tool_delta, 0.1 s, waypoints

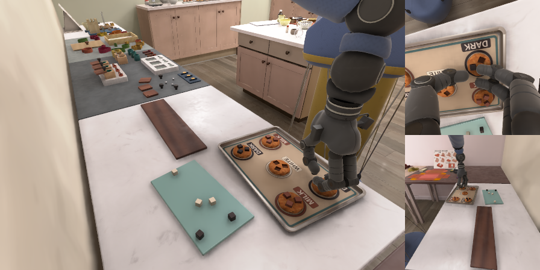R 261 406 381, 1 100 0, 19 0 -98, 12, tips 0 -18 159, 15 17 160, -15 16 160. Camera 1219, -3 58 82, 100 5 0

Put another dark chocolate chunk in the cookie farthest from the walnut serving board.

R464507479500500500499t500499501i500500500m500500500
